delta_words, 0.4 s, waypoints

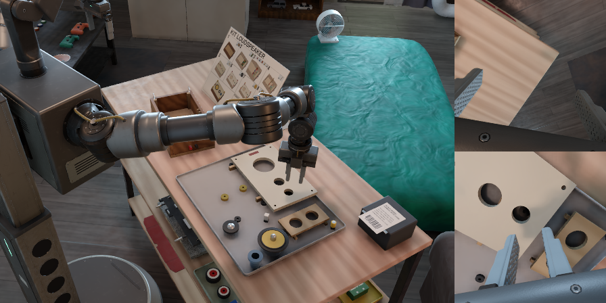R 214 986 1061, -1 100 0, 97 1 -26, 29. L -474 789 1660, 0 100 0, -74 0 68, 110. Base. Camera 1892, 0 64 77, 100 -1 0

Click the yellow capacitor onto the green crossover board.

R right 100 down 46 near 103 ccw 10 L right 0 B500500500
